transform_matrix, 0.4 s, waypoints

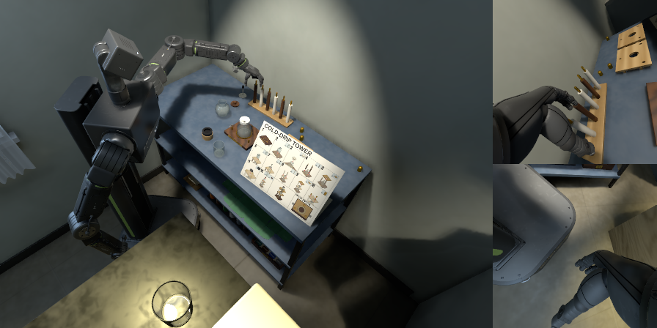R -49 -298 439, -62 8 -78, 78 0 -62, 81, tips 13 -10 103, 18 89 104, 3 90 105, -11 90 102, -24 88 86. L 502 542 982, 7 -1 -100, -99 -9 -6, 67, tips 13 0 105, 20 -79 106, 5 -79 106, -8 -34 55, -18 -33 49. Base. Camera 558 -795 1952, -3 63 -78, 99 10 4
right matrix: 0.055 0.783 -0.619 -0.049 0.996 -0.004 0.084 -0.298 0.063 -0.622 -0.781 0.439; gripper: 0.081; thumb: 0.013 -0.010 0.103; index: 0.018 0.089 0.104; middle: 0.003 0.090 0.105; ring: -0.011 0.090 0.102; little: -0.024 0.088 0.086
left matrix: 0.089 -0.994 0.066 0.502 -0.996 -0.090 -0.013 0.542 0.019 -0.065 -0.998 0.982; gripper: 0.067; thumb: 0.013 0.000 0.105; index: 0.020 -0.079 0.106; middle: 0.005 -0.079 0.106; ring: -0.008 -0.034 0.055; little: -0.018 -0.033 0.049
base: 0.000 0.000 0.000

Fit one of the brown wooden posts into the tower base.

right matrix: 0.056 0.780 -0.623 -0.048 0.997 -0.013 0.074 -0.299 0.050 -0.625 -0.779 0.439
left matrix: -0.101 -0.990 0.103 0.511 -0.995 0.100 -0.011 0.622 0.001 -0.104 -0.995 0.977; gripper: 0.066; thumb: 0.013 0.001 0.105; little: -0.018 -0.033 0.050
